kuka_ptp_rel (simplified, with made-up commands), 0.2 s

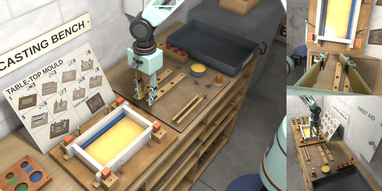R joints -25 32 111 4 40 114, 646 306 137, -6 2 -100, 100 -3 -6, 49. Torso joints 131. Camera 85 977 996, 47 -54 -70, -76 -65 0

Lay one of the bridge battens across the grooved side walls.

PTP_REL {A1 3.56, A2 -0.53, A3 1.97, A4 -0.37, A5 -1.79, A6 -3.28}
